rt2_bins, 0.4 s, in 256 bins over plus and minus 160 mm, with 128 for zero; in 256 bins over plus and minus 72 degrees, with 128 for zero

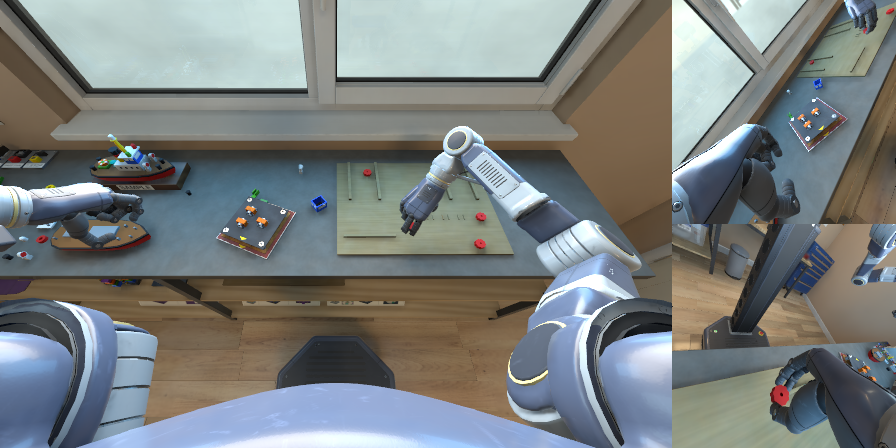R 451 -220 73, 0 1 -100, -71 70 0, 23, tips 15 26 124, 24 64 125, 6 64 125, -10 41 57, -22 41 52. L 344 420 232, 0 -1 -100, -88 48 0, 21, tips 17 -22 107, 17 -72 108, 6 -43 74, -10 -40 66, -21 -39 60. Base. Head 0 57. Camera 103 1 632, 54 0 -84, 0 -100 0

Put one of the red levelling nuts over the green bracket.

0 128 129 148 128 128 128 233 128 129 128 128 127 128 128 127 128 127 129 128 128 128 128 128 128 128 128 128 128 200 128 128 128 128 128 128 128 128 128 128 128 128 128 128 128 128 128 128 128 128
